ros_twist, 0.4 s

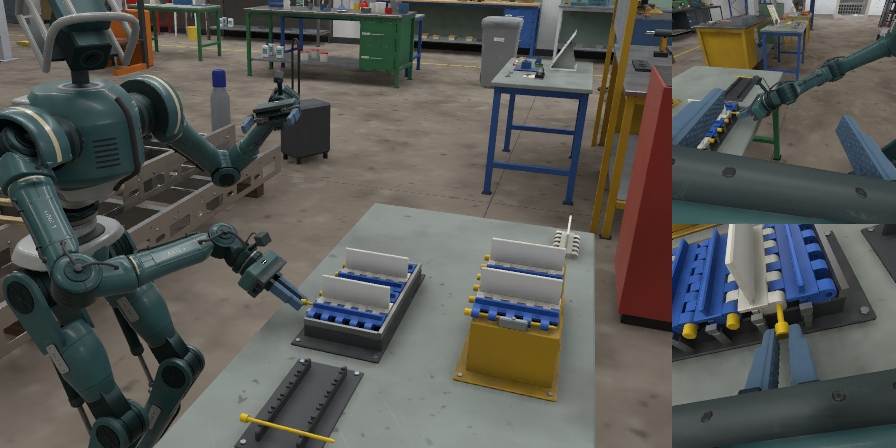R 605 -96 42, 85 0 -52, 0 -100 0, 11. L 374 248 319, 19 -98 -11, -96 -16 -22, 110. Base. Camera 1089 -1215 709, -31 87 -37, 94 35 2

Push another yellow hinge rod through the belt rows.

right_twist: {linear: {x: 0.057, y: 0.000, z: 0.001}, angular: {x: 0.00, y: 0.00, z: 0.00}}
right_gripper: {position: 0.000}
left_twist: {linear: {x: 0.000, y: 0.000, z: 0.000}, angular: {x: 0.00, y: 0.00, z: 0.00}}
left_gripper: {position: 0.110}
cmd_vel: {linear: {x: 0.000, y: 0.000}, angular: {z: 0.000}}
